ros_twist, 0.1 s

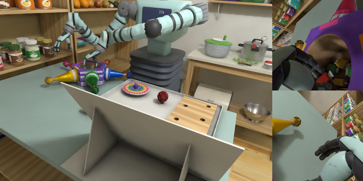R 423 -430 150, 0 0 -100, 99 -14 0, 55, tips 13 7 104, 18 74 105, 3 75 105. L 403 -239 75, 11 13 -98, -76 65 0, 19, tips 13 -20 105, 17 -52 106, 3 -52 105. Base. Camera 1159 483 470, -78 -43 -45, -50 86 6

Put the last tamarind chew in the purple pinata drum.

right_twist: {linear: {x: -0.019, y: 0.220, z: -0.016}, angular: {x: -0.01, y: -0.01, z: 0.22}}
right_gripper: {position: 0.055}
right_thumb: {thumb_x: 0.001, thumb_y: -0.025, thumb_z: 0.000}
right_index: {index_x: 0.000, index_y: 0.009, index_z: 0.000}
right_middle: {middle_x: 0.000, middle_y: 0.000, middle_z: 0.000}
left_twist: {linear: {x: -0.013, y: 0.070, z: 0.150}, angular: {x: -0.18, y: 0.14, z: 0.05}}
left_gripper: {position: 0.027}
left_thumb: {thumb_x: 0.000, thumb_y: 0.019, thumb_z: 0.000}
left_index: {index_x: 0.000, index_y: -0.029, index_z: 0.000}
left_middle: {middle_x: 0.000, middle_y: -0.032, middle_z: 0.000}
cmd_vel: {linear: {x: 0.000, y: 0.000}, angular: {z: 0.00}}
